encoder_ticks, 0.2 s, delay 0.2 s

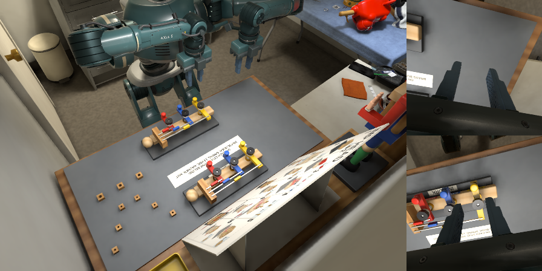R joints 125 23 -98 120 122 -80 92, 298 -32 1060, 0 1 -100, 0 100 1, 34. L joints 104 47 -79 124 -71 102 -101, 340 160 1057, 0 1 -100, 1 100 1, 39. Torso joints 366. Base. Camera 895 -431 1699, -48 36 -80, 58 82 2
3470,2309,938,3409,3433,1134,3093,34,3228,2585,1147,3456,1245,3210,896,39,366,0,0,2048

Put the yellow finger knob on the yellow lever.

done
